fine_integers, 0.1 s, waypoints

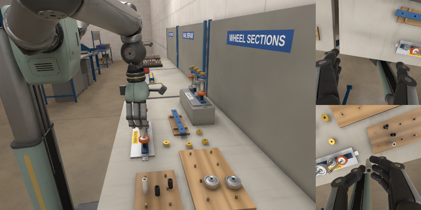R 368 -301 200, 2 -1 -100, -33 -94 1, 12, tips 0 -15 144, 23 12 146, 0 15 147, -23 12 146. L 425 329 302, 0 0 -100, 0 -100 0, 126, tips 0 76 145, 23 -74 147, 0 -74 147, -23 -74 147. Base. Camera 332 -915 488, 15 93 -35, 98 -17 -5
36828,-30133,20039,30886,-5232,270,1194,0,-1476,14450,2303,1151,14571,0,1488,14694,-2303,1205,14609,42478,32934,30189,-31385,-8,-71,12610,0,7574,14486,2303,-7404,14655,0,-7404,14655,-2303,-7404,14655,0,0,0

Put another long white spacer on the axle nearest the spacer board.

37628,-21053,23311,30893,-5432,196,871,0,-1414,14478,2303,1261,14674,0,1283,14605,-2303,1333,14619,42453,32940,30183,-31417,-16,18,12610,0,7574,14486,2303,-7404,14655,0,-7404,14655,-2303,-7404,14655,-1,25,14
